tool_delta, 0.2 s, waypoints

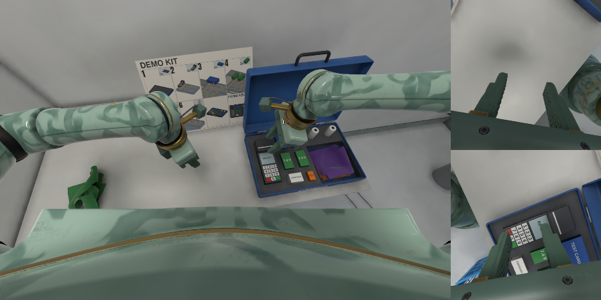R 137 458 257, -25 97 1, -1 -1 100, 39. L -98 460 215, 14 98 9, 51 1 -86, 49. Base. Head 0 63. Camera 671, 0 89 45, 100 0 0

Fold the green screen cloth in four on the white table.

R498500500500500500500 L502501500500500500500 B496514546
